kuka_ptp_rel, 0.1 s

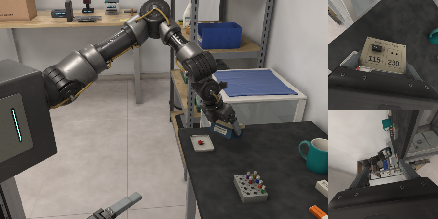R joints 53 19 -67 103 -19 1 -31, 494 141 133, 10 100 0, 0 0 -100, 86. L joints -26 121 1 106 -58 -11 18, 441 673 97, 21 46 -86, 97 -23 11, 100. Torso joints 616. Camera 858 -209 665, -56 69 -46, 78 63 0

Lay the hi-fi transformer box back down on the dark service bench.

R: PTP_REL {A1 0.00, A2 0.00, A3 0.00, A4 -0.06, A5 0.00, A6 0.05, A7 0.00}
L: PTP_REL {A1 -2.80, A2 -0.03, A3 -1.13, A4 -0.96, A5 1.06, A6 -5.61, A7 -1.10}
L: GRIP(90.0)
